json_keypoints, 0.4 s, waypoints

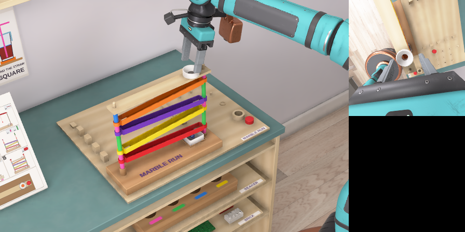R 533 169 316, 5 20 -98, 98 -22 0, 62. Camera -530 1051 1209, 63 -48 -62, -63 -77 -4
{"arm": {"points": [527.7, 144.9, 433.1, 493.1, 177.7, 315.6, 573.6, 160.0, 315.8]}}

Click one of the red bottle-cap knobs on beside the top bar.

{"arm": {"points": [582.3, 118.2, 447.6, 555.4, 142.7, 329.1, 616.9, 130.9, 329.2]}}
